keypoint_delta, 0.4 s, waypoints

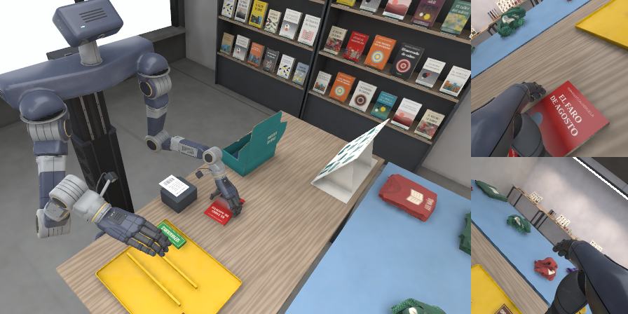R -184 739 465, 40 91 -14, 85 -42 -30, 96, tips 15 -22 117, 21 116 118, 4 117 119, -13 118 115, -28 114 95. L 21 1074 878, -9 99 -14, -75 2 66, 96, tips 15 24 116, 21 -118 117, 4 -119 118, -13 -118 115, -27 -112 96. Base. Camera 1088, 5 66 75, 100 -7 0

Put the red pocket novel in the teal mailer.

R500500500t500499500m500500501l500500500 L503501500500500498497498494t500500500i500500500m500500500r500500500l499497497 B500500500
